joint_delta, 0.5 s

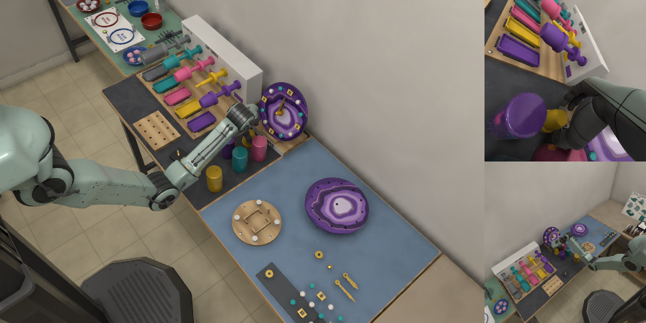R joints -1 30 86 21 -82 -54, 745 80 70, 21 -16 -97, 60 80 0, 59, tips 19 17 148, 31 95 150, 8 96 150, -13 48 80. Torso joints 604. Base. Camera 131 -614 1210, 36 44 -82, 78 -63 1

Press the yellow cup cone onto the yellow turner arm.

R499485461503552481501i500500500m500500500r500500500 B500500500
